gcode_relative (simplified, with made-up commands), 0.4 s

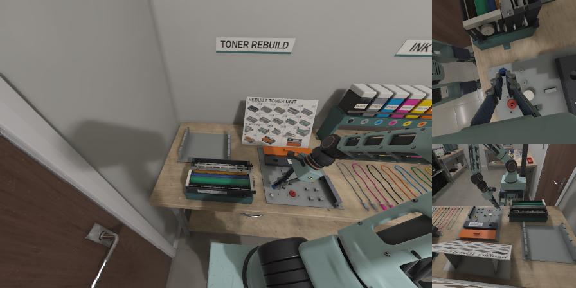R 362 -120 961, -1 39 -92, 100 0 0, 11. Base. Camera 1 141 1561, 71 6 -70, 8 -100 0

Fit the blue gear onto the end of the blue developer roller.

G91 G1 X10.1 Y25.4 Z7.0 A29.0 B0.3 C0.2 S8.1
